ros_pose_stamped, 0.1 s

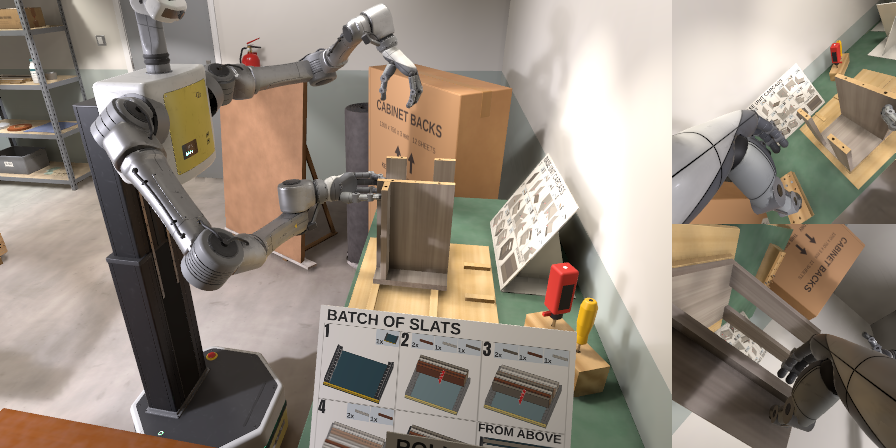R 645 8 1001, 99 -12 1, 12 99 0, 40, tips 14 23 134, 24 79 136, 6 79 135, -12 80 132. L 650 295 1186, -17 0 -98, -97 16 17, 67, tips 12 -9 134, 25 -93 135, 7 -93 136, -12 -93 132. Base. Camera 814 -1159 1509, -22 86 -45, 97 23 -3
right_pose: {position: {x: 0.6449, y: 0.0076, z: 1.0008}, orientation: {x: 0.041, y: 0.702, z: -0.045, w: 0.710}}
right_gripper: {position: 0.0403}
right_thumb: {thumb_x: 0.0140, thumb_y: 0.0226, thumb_z: 0.1341}
right_index: {index_x: 0.0245, index_y: 0.0792, index_z: 0.1356}
right_middle: {middle_x: 0.0064, middle_y: 0.0789, middle_z: 0.1354}
right_ring: {ring_x: -0.0118, ring_y: 0.0798, ring_z: 0.1316}
left_pose: {position: {x: 0.6500, y: 0.2952, z: 1.1862}, orientation: {x: 0.644, y: -0.760, z: -0.056, w: 0.067}}
left_gripper: {position: 0.0675}
left_thumb: {thumb_x: 0.0118, thumb_y: -0.0092, thumb_z: 0.1338}
left_index: {index_x: 0.0250, index_y: -0.0929, index_z: 0.1354}
left_middle: {middle_x: 0.0067, middle_y: -0.0928, middle_z: 0.1355}
left_ring: {ring_x: -0.0116, ring_y: -0.0933, ring_z: 0.1316}
base: {forward: 0.0000, left: 0.0000, turn_left: 0.000}

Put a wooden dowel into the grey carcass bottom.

right_pose: {position: {x: 0.6207, y: 0.0104, z: 0.9997}, orientation: {x: 0.041, y: 0.702, z: -0.044, w: 0.710}}
right_gripper: {position: 0.0405}
right_thumb: {thumb_x: 0.0144, thumb_y: 0.0226, thumb_z: 0.1342}
right_index: {index_x: 0.0245, index_y: 0.0793, index_z: 0.1356}
right_middle: {middle_x: 0.0069, middle_y: 0.0792, middle_z: 0.1355}
right_ring: {ring_x: -0.0118, ring_y: 0.0802, ring_z: 0.1315}
left_pose: {position: {x: 0.6500, y: 0.2951, z: 1.1861}, orientation: {x: 0.644, y: -0.760, z: -0.056, w: 0.066}}
left_thumb: {thumb_x: 0.0121, thumb_y: -0.0084, thumb_z: 0.1342}
left_index: {index_x: 0.0257, index_y: -0.0922, index_z: 0.1354}
left_middle: {middle_x: 0.0067, middle_y: -0.0927, middle_z: 0.1355}
left_ring: {ring_x: -0.0115, ring_y: -0.0934, ring_z: 0.1316}
base: {forward: 0.0000, left: 0.0001, turn_left: 0.001}
